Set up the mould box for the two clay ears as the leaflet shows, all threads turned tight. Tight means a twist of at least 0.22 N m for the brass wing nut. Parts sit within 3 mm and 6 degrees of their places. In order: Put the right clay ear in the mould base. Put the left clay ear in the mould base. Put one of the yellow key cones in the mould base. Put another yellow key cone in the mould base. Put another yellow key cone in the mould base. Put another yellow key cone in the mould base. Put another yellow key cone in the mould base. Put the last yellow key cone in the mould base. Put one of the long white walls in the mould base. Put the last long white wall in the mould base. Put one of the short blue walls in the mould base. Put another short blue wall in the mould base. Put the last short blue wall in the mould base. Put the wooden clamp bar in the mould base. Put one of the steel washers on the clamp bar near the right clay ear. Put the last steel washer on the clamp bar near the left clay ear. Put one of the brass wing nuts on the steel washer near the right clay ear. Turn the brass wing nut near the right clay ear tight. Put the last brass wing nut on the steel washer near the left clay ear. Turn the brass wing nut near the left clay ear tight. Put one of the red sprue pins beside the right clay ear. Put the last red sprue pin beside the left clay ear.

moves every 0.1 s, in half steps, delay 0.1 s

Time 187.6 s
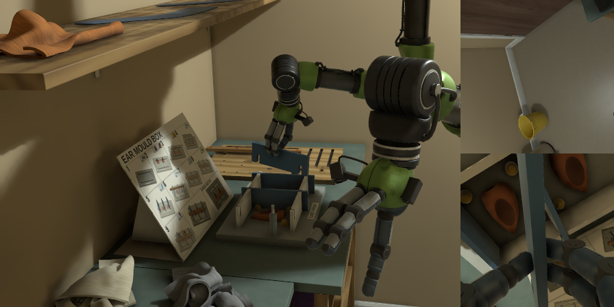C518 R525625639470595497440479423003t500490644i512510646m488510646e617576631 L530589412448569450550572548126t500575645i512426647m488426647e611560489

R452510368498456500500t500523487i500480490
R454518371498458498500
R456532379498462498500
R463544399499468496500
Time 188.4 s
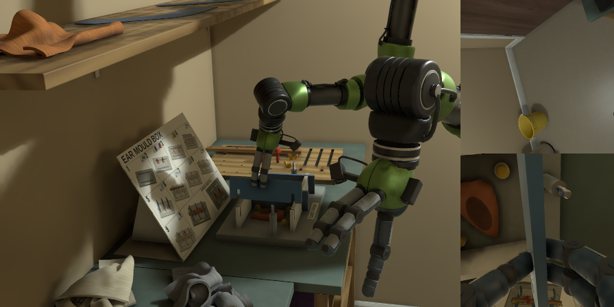C518 R511634601478596486476481405003t500490644i512510646m488510646e600575625 L530589412448569450550572548126t500575645i512426647m488426647e611560490

hold
R502500502500500500500
Rm500479489
hold
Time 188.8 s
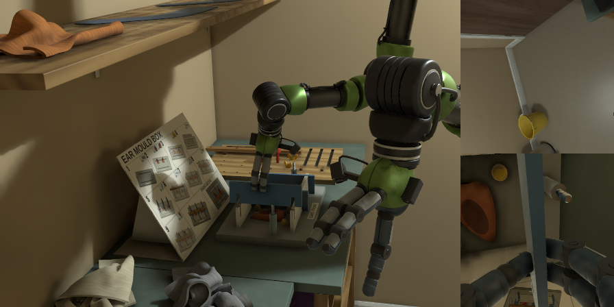C518 R511636600478597485477480405003t500490644i512510646m488510646e599575625 L530589412448569450550572548126t500575645i512426647m488426647e611560490

R500500502500500498500
R499502504503500496500
R499506504503502494500
R499510504
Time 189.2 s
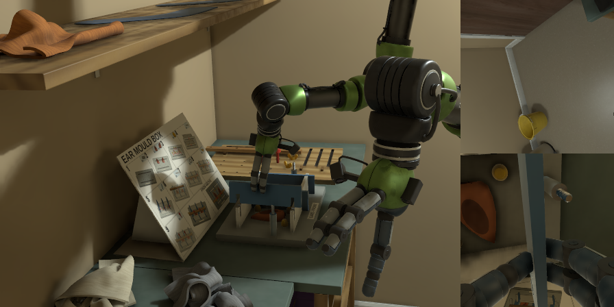C518 R511636600479597486477481405003t500490644i512510646m488510646e599575625 L530589412448569450550572548126t500575645i512426647m488426647e611560489

R502512502
R502514502500500500500
R502514502
R502514502
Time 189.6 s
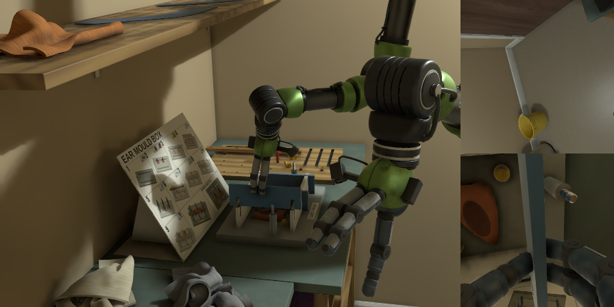C518 R511638601481597487476483405003t500490644i512510646m488510646e597575624 L530589412448569450550572548126t500575645i512426647m488426647e611560489

R502512502
R502514500
R502514500
R502514500
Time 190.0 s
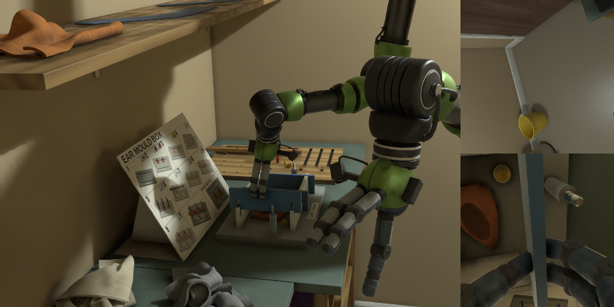C518 R511641601481597487476483405003t500490644i512510646m488510646e597575624 L530589412448569450550572548126t500575645i512426647m488426647e611560490

R502512502
R502512502
R502512502
R502512502
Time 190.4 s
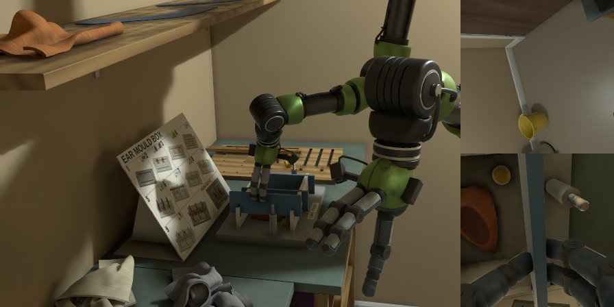C518 R511643601481597487476483405003t500490644i512510646m488510646e597575624 L530589412448569450550572548126t500575645i512426647m488426647e611560490

R502514502
R502514502
R502514502
R502512502
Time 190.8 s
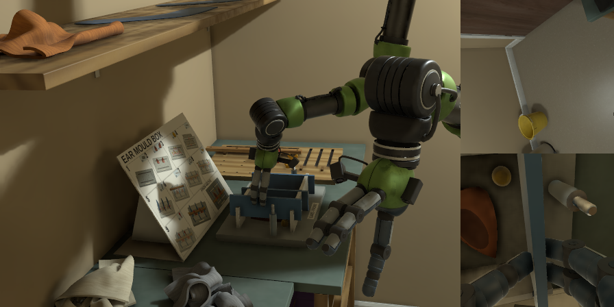C518 R511646601481597487476483405003t500490644i512510646m488510646e597575624 L530589412448569450550572548126t500575645i512426647m488426647e611560490

R502512502
R502512500
R502512500
R502514500
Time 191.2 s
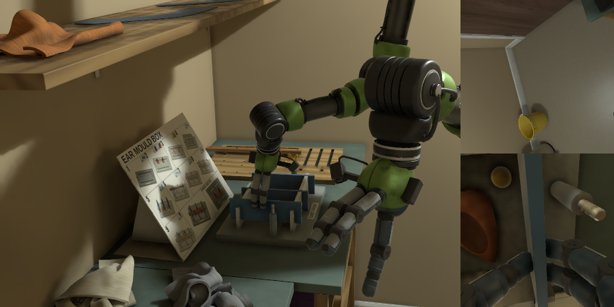C518 R511648601481597487476483405003t500490644i512510646m488510646e596574624 L530589412448569450550572548126t500575645i512426647m488426647e611560489

R502514502
R502514502
R502512502
R502512502
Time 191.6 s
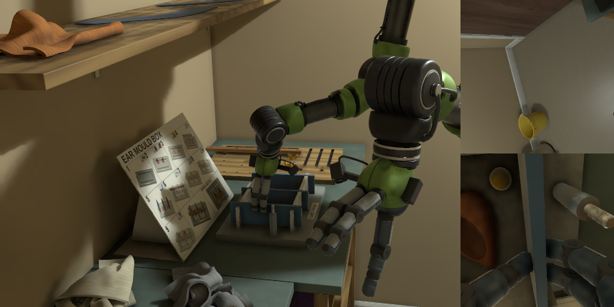C518 R511651601481597487476483405003t500490644i512510646m488510646e596574623 L530589412448569450550572548126t500575645i512426647m488426647e611560490

R502510502
hold
hold
hold
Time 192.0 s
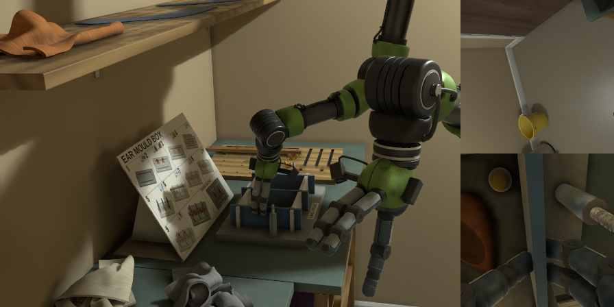C518 R511653601481597487476483405003t500490644i512510646m488510646e595574623 L530589412448569450550572548126t500575645i512426647m488426647e611560490

hold
Rt500522488
hold
R503498505
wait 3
R502500502t500519490i500482491m500482491
Rt500508497i500492497m500492497
Rt500499500i500501500m500501500
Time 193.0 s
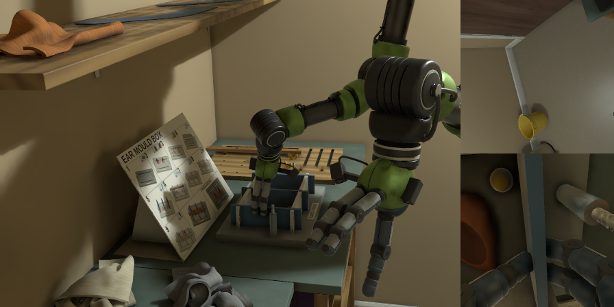C518 R511653601481597487476483404004t500489645i512510646m488510646e595574623 L530589412448569450550572548126t500575645i512426647m488426647e611560489

Rt500498500i500502500m500502500
Rt500497500i500503500m500503500
Rt500496500i500503500m500503500
Rt500489500i500511500m500511500
Rt500486500i500513500m500513500
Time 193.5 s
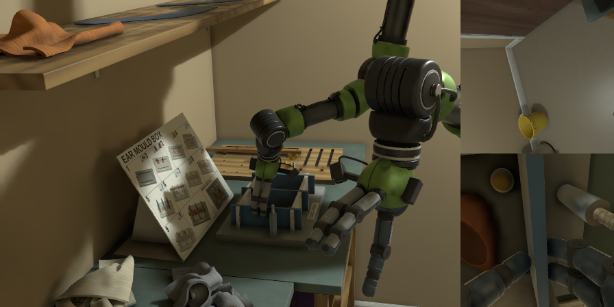C518 R511653601481597487476483405012t500485645i512514646m488514646e595574623 L530589412448569450550572548126t500575645i512426647m488426647e611560490

hold
hold
hold
Rt500499501
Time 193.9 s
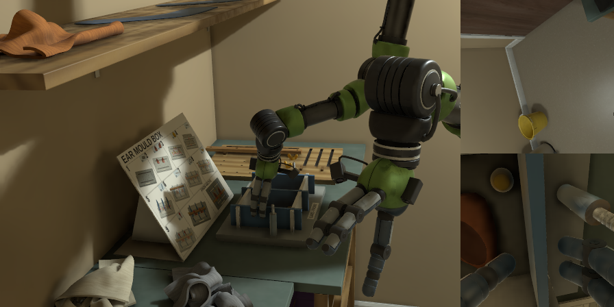C518 R511653601481597487476483405037t500472645i512526646m488526646e595574623 L530589412448569450550572548126t500575645i512426647m488426647e611560490

R502496502
R502484502m500501500
R502466502
R498438508
R497416516
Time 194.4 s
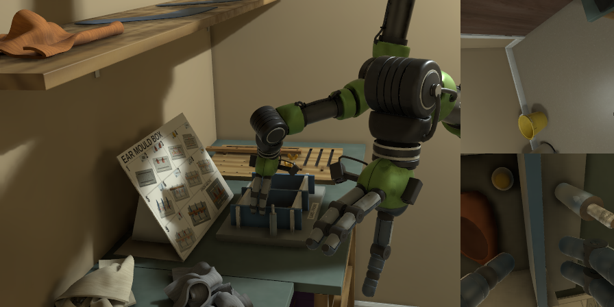C518 R511650601481597487476483405038t500472646i512526646m488527646e596574624 L530589412448569450550572548126t500575645i512426647m488426647e611560490

R492422541501500496500
R485446568501500494500
R484480574503500493500
R486504560
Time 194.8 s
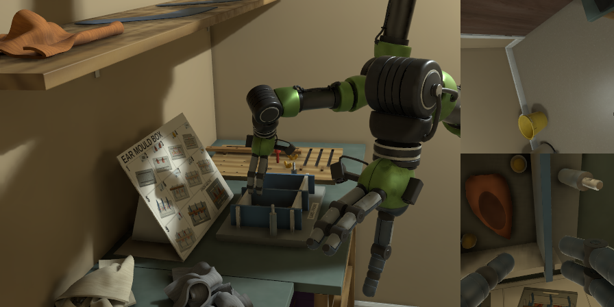C518 R509638608483598487476483404038t500472646i512526646m488527646e597575625 L530589412448569450550572548126t500575645i512426647m488426647e611560490

R493514535
hold
R501504506
hold
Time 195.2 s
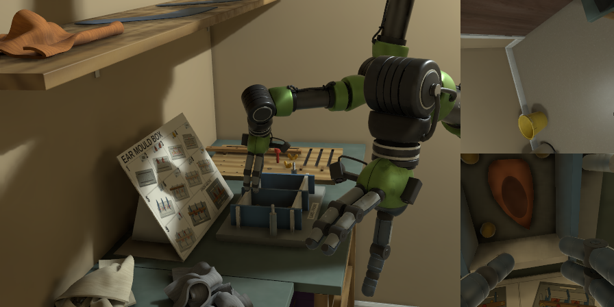C518 R508640614484598489475485404038t500472646i512526646m488527646e596575626 L530589412448569450550572548126t500575645i512426647m488426647e611560489

hold
hold
B499499500
B496494500
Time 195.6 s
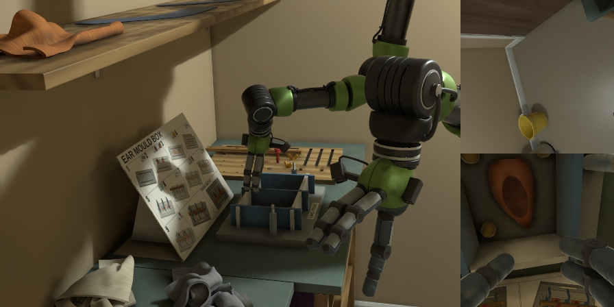C518 R508640614484598489475485404038t500472646i512526646m488527646e596575626 L530589412448569450550572548126t500575645i512426647m488426647e611560490

B490485500
B483476500
B477467500
B473460500
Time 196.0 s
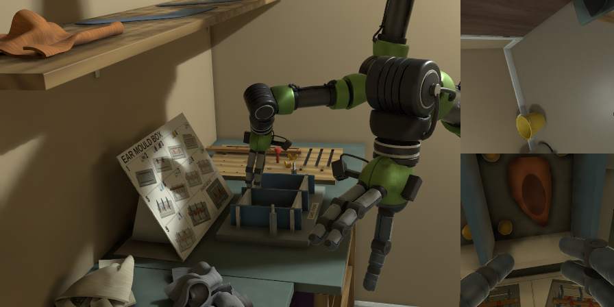C518 R510640621484598489475486404038t500472646i512526646m488527646e598575633 L532590420448569450550572548126t500575645i512426647m488426647e613560496

B468454500
B465450500
B463446500
B462444500
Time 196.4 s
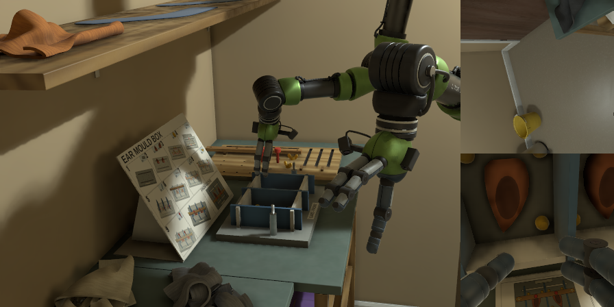C518 R517640646484598489475485404038t500472646i512526646m488527646e604575655 L539589444448569450550572548126t500575645i512426647m488426647e619560518

B460443500
B461444500
B463446499
B465450499
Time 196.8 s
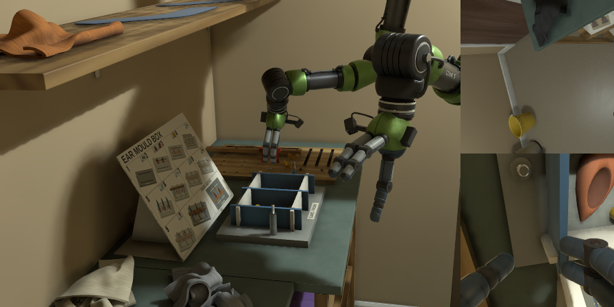C518 R525640674484598489475485404038t500472646i512526646m488527646e612575682 L547589472448569450550572548126t500575645i512426647m488426647e627560546

B469455500
B474462500
B479469500
B484477500
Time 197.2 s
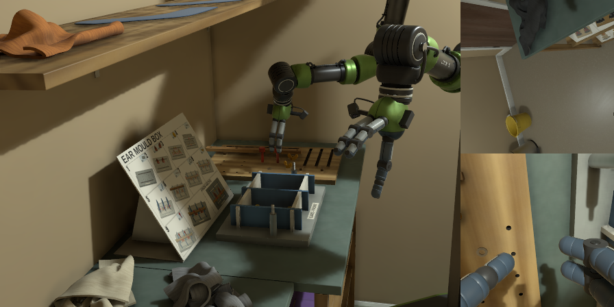C518 R531640696484598488475485404038t500472646i512526646m488527646e618574705 L552588494448569450550573547126t500575645i512426647m488426647e633559569

B490486500
hold
hold
hold
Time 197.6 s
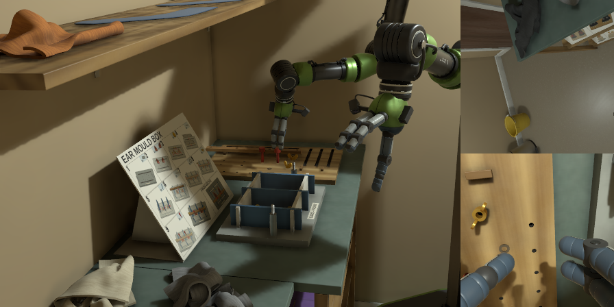C518 R533640702484598488475485404038t500472646i512526646m488527646e620574713 L554589500448569450550573547126t500575645i512426647m488426647e635559576

hold
hold
hold
R498498522500500498500
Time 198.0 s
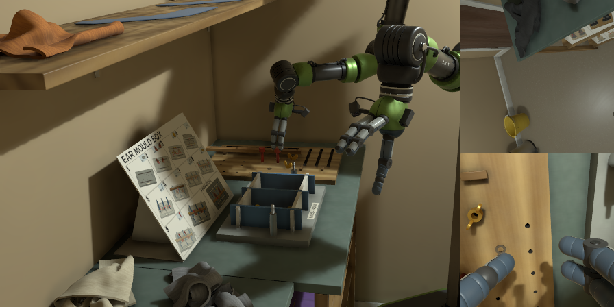C518 R532640701484598489475485404038t500472646i512526646m488527646e620575713 L554589499448569450550572548126t500575645i512426647m488426647e635560576

R492500541
R482500570503500494500
R478500593503500493500
R474498613504500491500
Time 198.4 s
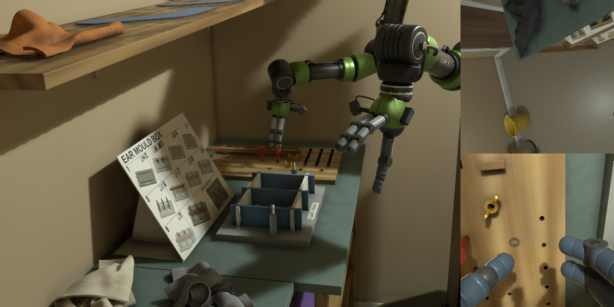C518 R531640708486598489475486404038t500472646i512526646m488527646e619574714 L554589499448569450550572548126t500575645i512426647m488426647e635560576

R474498623504500491500
R473500629504500491500
R473504629506500491500
R473512627506500491500
